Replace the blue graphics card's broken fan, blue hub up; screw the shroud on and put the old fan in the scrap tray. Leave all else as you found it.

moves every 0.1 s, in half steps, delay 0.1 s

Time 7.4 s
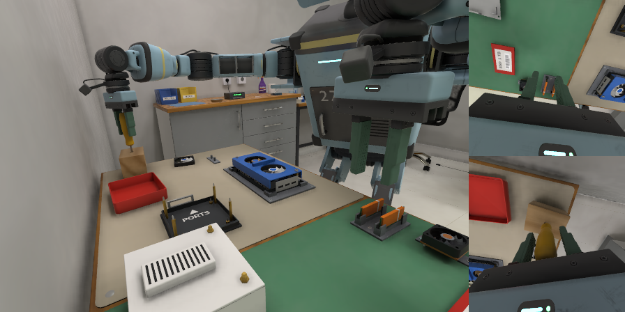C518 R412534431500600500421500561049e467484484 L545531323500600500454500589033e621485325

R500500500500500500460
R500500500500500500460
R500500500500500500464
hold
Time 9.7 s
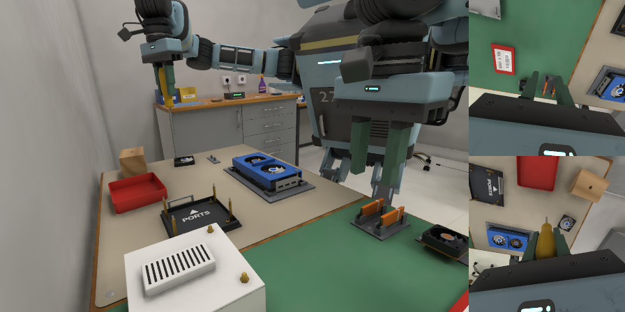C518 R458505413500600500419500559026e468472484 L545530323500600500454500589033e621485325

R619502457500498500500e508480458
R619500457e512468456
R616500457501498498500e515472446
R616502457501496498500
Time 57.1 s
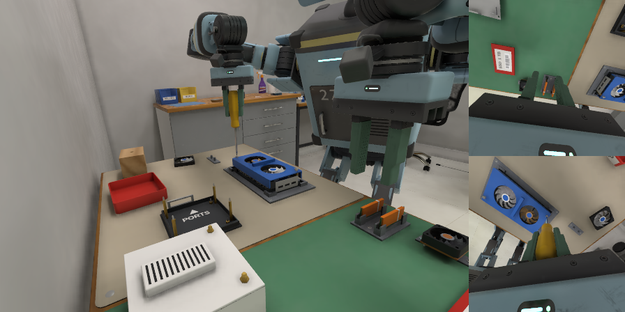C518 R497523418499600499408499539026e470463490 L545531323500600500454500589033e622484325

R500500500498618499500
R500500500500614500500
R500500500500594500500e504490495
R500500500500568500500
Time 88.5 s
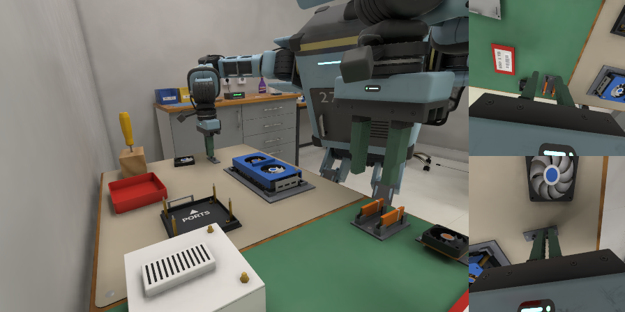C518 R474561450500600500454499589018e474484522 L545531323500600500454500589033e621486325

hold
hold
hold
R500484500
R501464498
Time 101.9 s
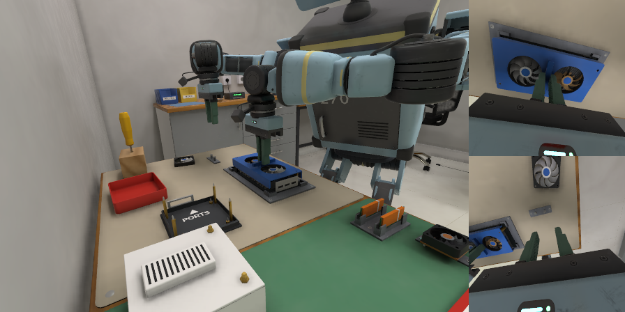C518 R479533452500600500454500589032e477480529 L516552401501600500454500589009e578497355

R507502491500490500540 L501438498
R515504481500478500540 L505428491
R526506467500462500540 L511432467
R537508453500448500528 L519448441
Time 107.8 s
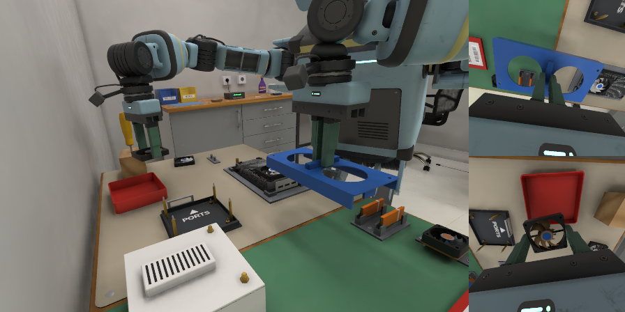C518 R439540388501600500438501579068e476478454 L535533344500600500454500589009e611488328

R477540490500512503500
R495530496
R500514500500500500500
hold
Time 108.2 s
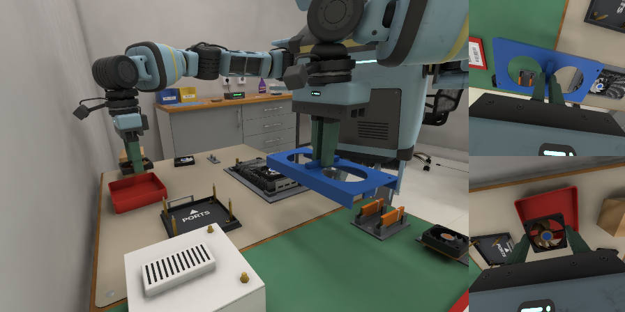C518 R435546386500600500446500584068e477482450 L535533344500600500454500589009e611488329

hold
R500502500
R499514504
R499530507500502500500
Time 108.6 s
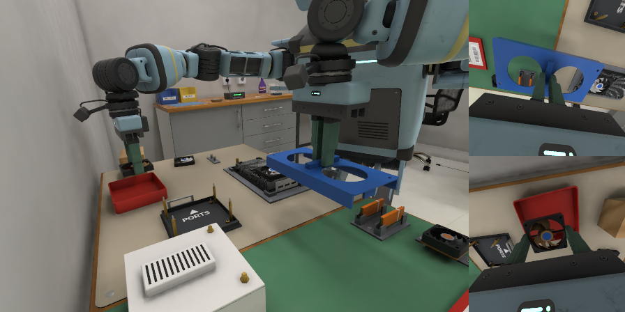C518 R434547387500600500446500584068e477483450 L535533344500600500454500589009e611488328

R498548509
R497558508500502500500
R499554504e501522496
R500542500
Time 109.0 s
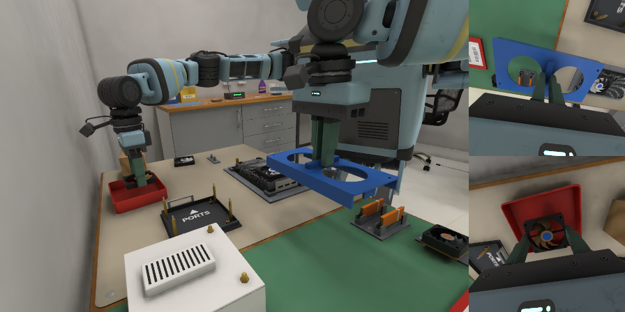C518 R434557389500600500447500585068e476487451 L535533344500600500454500589009e611488328

R501528498
R500524500
hold
R500504500
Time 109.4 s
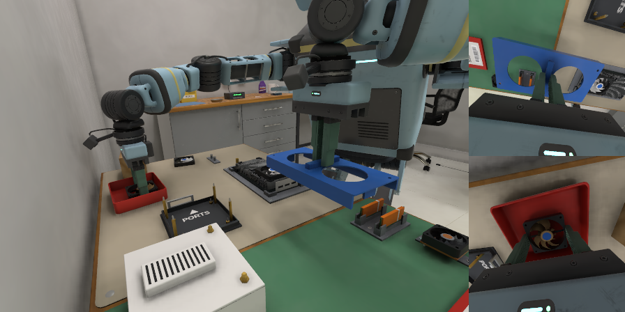C518 R434563389500600500447500585068e477491449 L535533344500600500454500589009e611488329

hold
hold
R499500502500500500514
hold
hold
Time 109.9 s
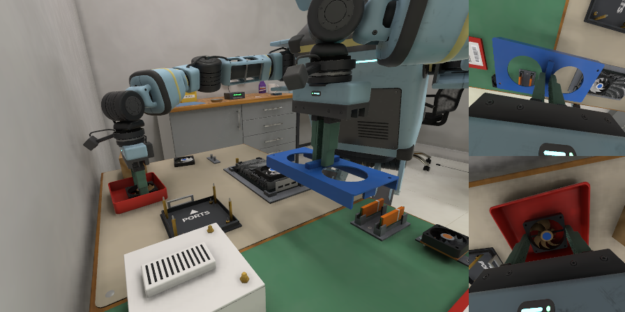C518 R434563389500600500447500585082e477491450 L535533344500600500454500589009e611488329

hold
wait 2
R500484500
R500462500
R502436501
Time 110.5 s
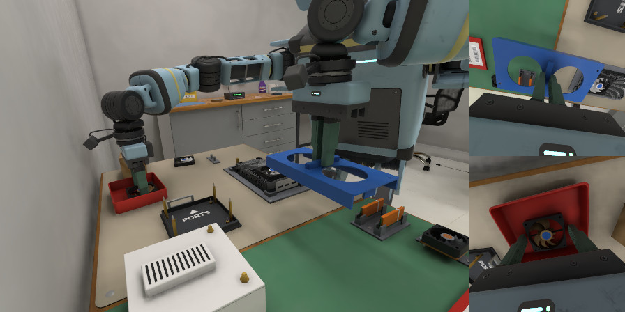C518 R434561389500600500447500585082e477489450 L535533344500600500454500589009e611488329

R503416505500498500506
R509412527500482500500e481440546
R515422555500464500500
R521452586502448501500
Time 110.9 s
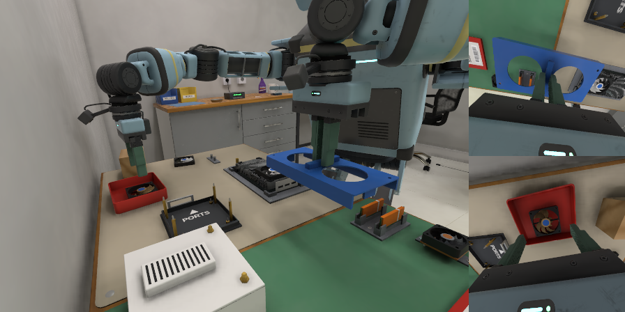C518 R435546391500600500443500582088e474481456 L535533344500600500454500589009e611488329

R527482604502434501500
R528498612500428500500e479486629
R530502610500428500500
R531502612501428498500
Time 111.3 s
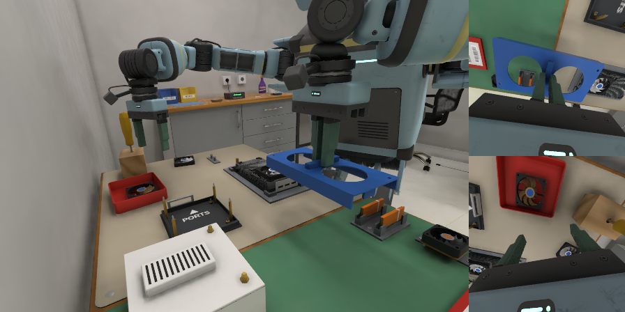C518 R441540414499600500410500543088e468474488 L535533344500600500454500589009e611489328

R531500612501426498500
R530504610501428498500
R527514604502432501500
R518540571502454501500e516518566
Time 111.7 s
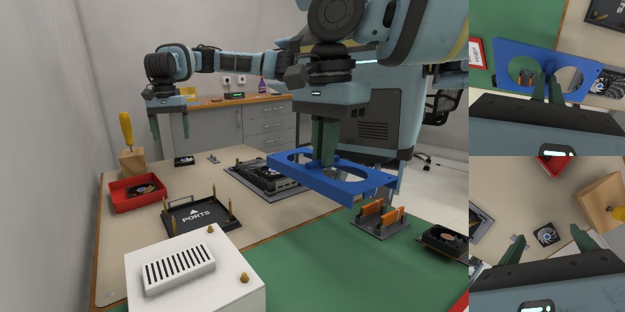C518 R447540434500600500400500497088e469477507 L535533344500600500454500589009e611488328

R509564537501476498500
R503562512
R500546503
R500522500
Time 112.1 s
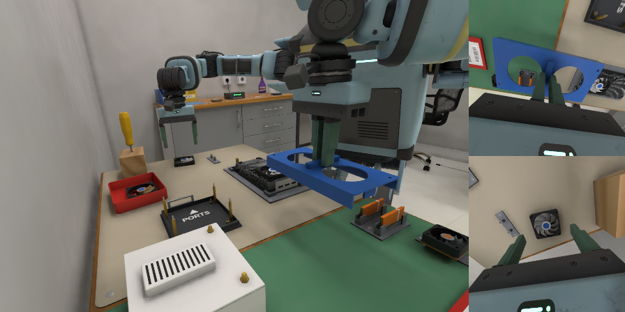C518 R450552444500600500403500474088e471482516 L535533344500600500454500589009e611488329

hold
hold
hold
R500512503
R502524507
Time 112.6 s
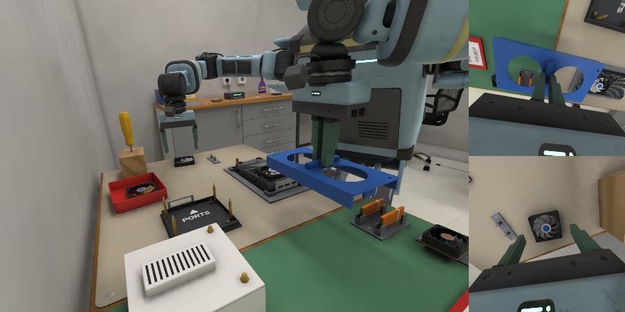C518 R450554445500600500403500474088e471482516 L535533344500600500454500589009e611488329

R502538507
R502546504
R500542503
R499528502
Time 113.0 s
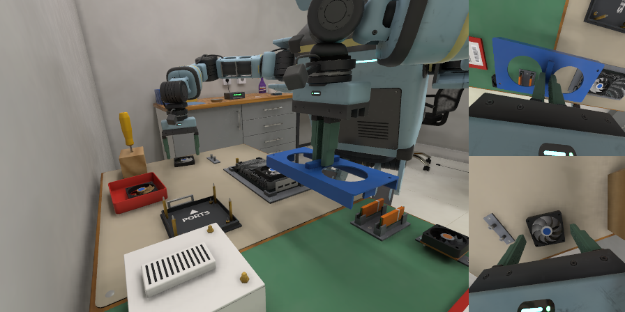C518 R451562446500600500403500474088e471485516 L535533344500600500454500589009e611488329

R500514500
hold
hold
hold
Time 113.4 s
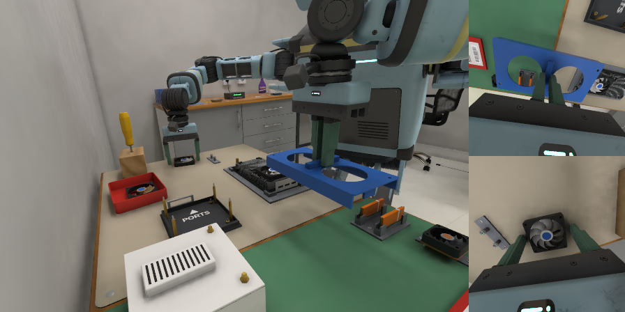C518 R451565446500600500403500474088e471485515 L535533344500600500454500589009e611488329

R498500499500502500460
R500500500500502500460
R500500500500500500460
R500500500500500500460
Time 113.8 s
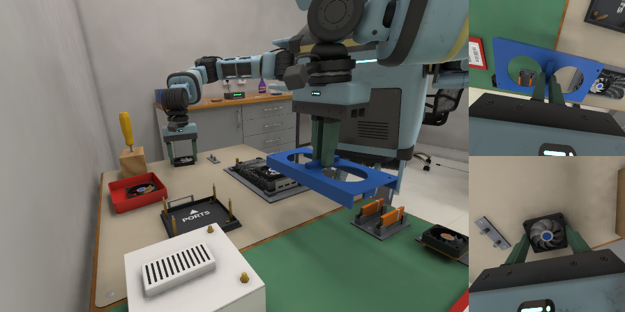C518 R451565446500600500403500475069e471485515 L535533344500600500454500589009e611488329

R500500500500500500490
R500500500500500500490
R500500500500500500490
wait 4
R500482500
R500462500e502484507
R500436500
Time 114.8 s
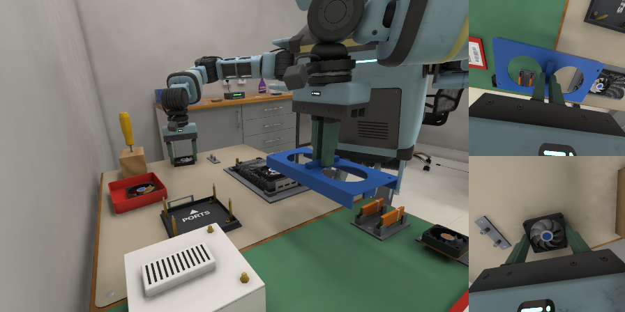C518 R451562446500600500403500475068e471484516 L535533344500600500454500589009e611488329

R503418500
R515406494500498500500
R532408485502496501500
R561438469502494501500e498472483
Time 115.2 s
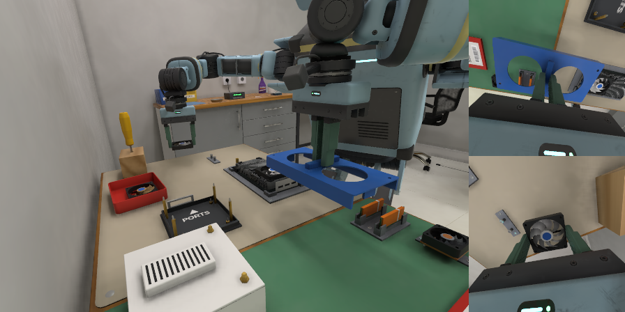C518 R453545445500600500403500474068e472480518 L535533344500600500454500589009e611488329

R587472452500490500500
R598494445501488498500
R600500444501488498500
R600502444500490500500
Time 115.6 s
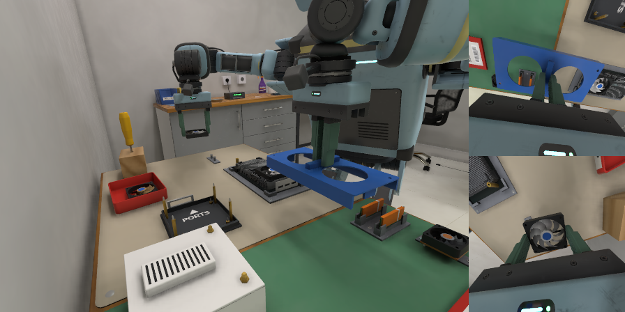C518 R468539436499600500405500469068e471476512 L535533344500600500454500589009e611489328

R602502443498490499500e490478428
R600502444498490499500e495472419
R600500444500488500500
R599500446501488498500
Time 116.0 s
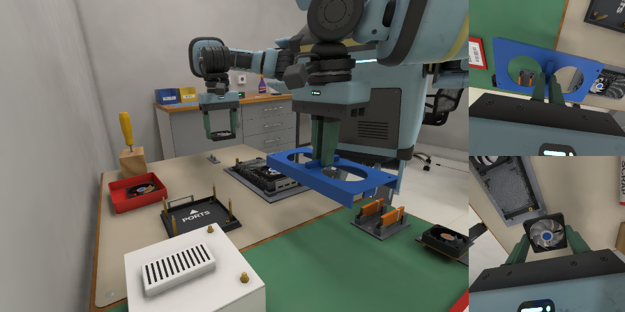C518 R489539424499600500408499461068e469472496 L535533344500600500454500589009e611488329

R594504449500490497500
R572520460498492499500
R547536473e508508442
R521540486500498500500e503510467
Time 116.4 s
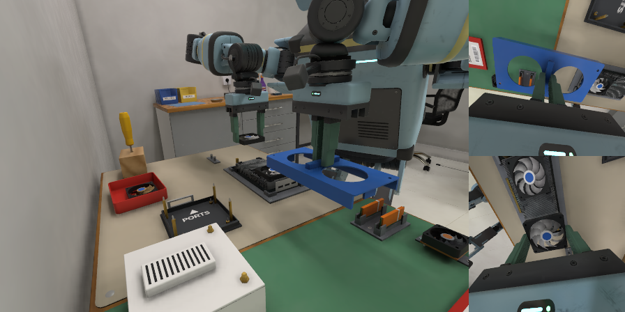C518 R509542413500600500411500454068e470470475 L535533344500600500454500589009e611488329

R505536497
R500522500
hold
hold
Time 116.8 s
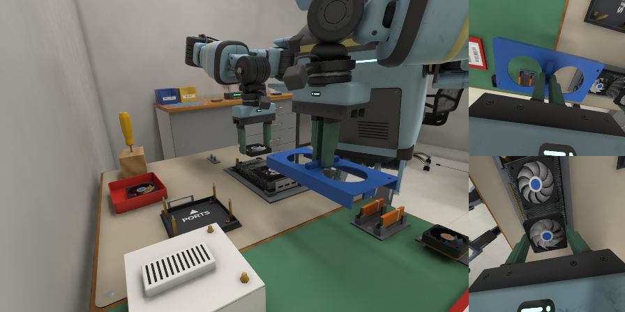C518 R511548412500600500411500454068e470472473 L535533344500600500454500589009e611488329

hold
R499510502
R499524502
R499532502
R500532500
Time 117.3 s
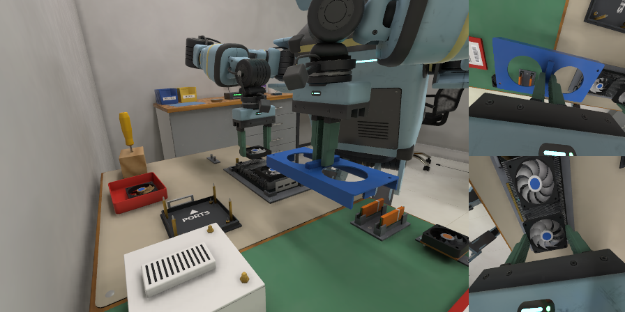C518 R511551412500600500411500454068e470475472 L535533344500600500454500589009e611488329

R502526501
R500520500
R500516500
R500512500
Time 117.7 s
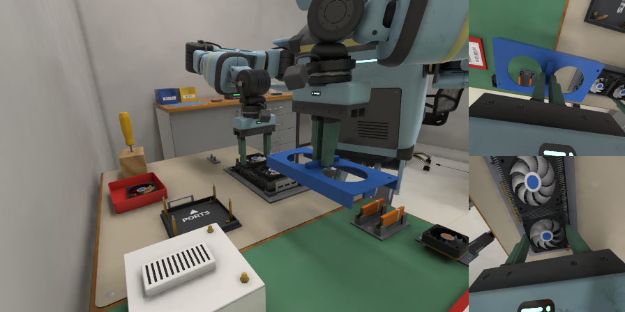C518 R511556412500600500411500454068e469477472 L535533344500600500454500589009e611488329

R500508500
R500504500
hold
hold
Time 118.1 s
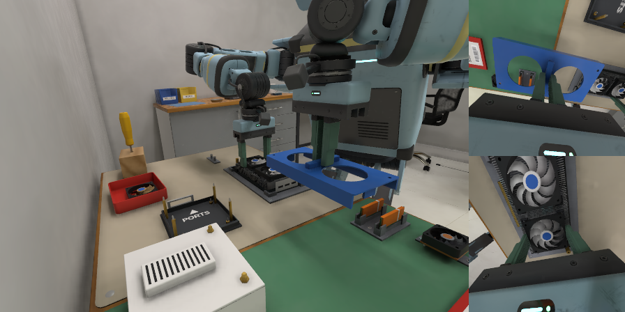C518 R511557412500600500411500454068e469478472 L535533344500600500454500589009e611488329

R500504500502500501516
hold
hold
hold
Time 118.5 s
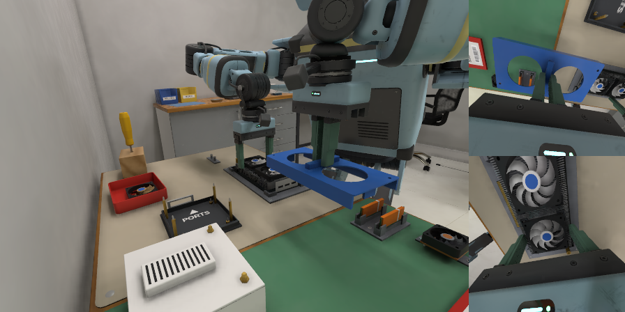C518 R511558412500600501411500454084e469478471 L535533344500600500454500589009e611488329

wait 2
R500484500
R500464500e502474507 L498500503e500498500
R500438500 L493500518e492494504
R498418506500504500460 L489500537
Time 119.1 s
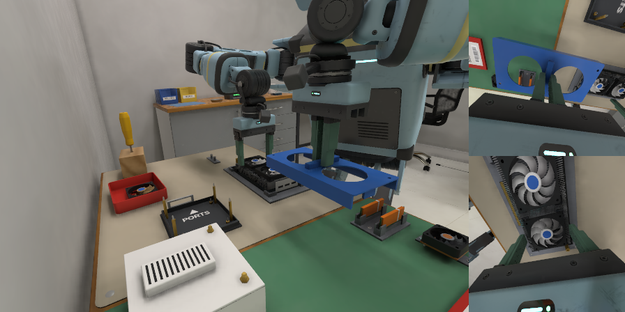C518 R511553412500600501411500454084e470473472 L535533344500600500454500589009e610488329

R484412523500524500460 L480500561
R466422542500546500460 L472504583
R447450563500570500467 L468504598
R434478580500588500500e498502616 L467504602
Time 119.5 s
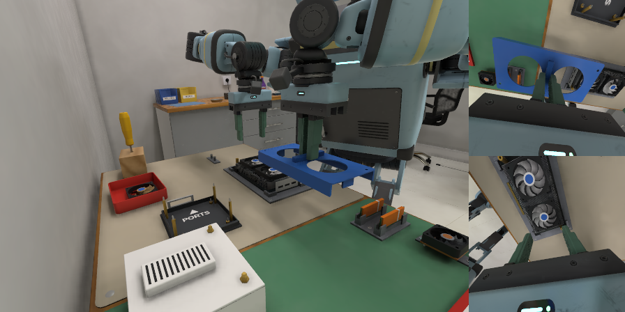C518 R506535418500600500403500475044e469467487 L530533358500600500454500589009e601488333

R427494588500598500500e503516625 L466504601
R429496586500598500500e511524621 L466504601
R430496585500594500500 L466504601
R434494580500590500500 L467506599
